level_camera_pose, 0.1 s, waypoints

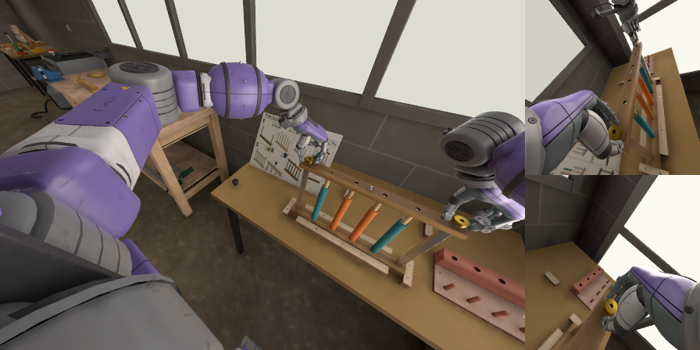R 457 354 217, 0 100 0, 91 0 -42, 31, tips 15 23 124, 23 69 124, 6 69 124, -10 43 56. L 151 355 444, -1 100 1, -100 -1 -1, 27, tips 16 -24 124, 24 -66 126, 6 -67 125, -10 -40 61. Base. Head 37 44. Camera 665, 0 70 72, 100 0 0
R614588304500600500591500458031t500500500i500500500m500500500r500500500 L538589361499600501400499499027t500500500i500500500m500500500r500500500 B500500500 E500500

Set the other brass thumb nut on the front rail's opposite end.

R614588304500600500600500491031t500499499i500499501r500498501 L538588361499600499406499466030t500501500i500499500m500499500r500500501 E498500
